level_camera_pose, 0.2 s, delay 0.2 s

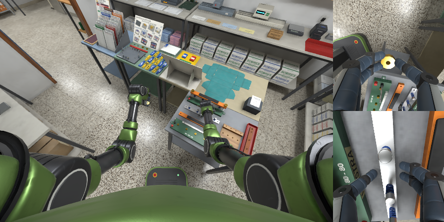R 314 934 515, 0 100 -1, -50 -1 -87, 41, tips 0 -30 145, 12 28 147, -12 28 147. L -150 779 526, 0 100 0, 37 0 93, 18, tips 0 20 145, 12 -15 147, -12 -17 146. Base. Camera 961, 0 87 50, 100 0 0
R579734379500600499450499413041t500500500i500500500m500500500 L462695381500600500537500593018t500500500i500500500m500500500 B500500500

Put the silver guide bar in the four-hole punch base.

R578736379500600499450500413041 L463695381500600500537500593003t500490497i500509497m500509497
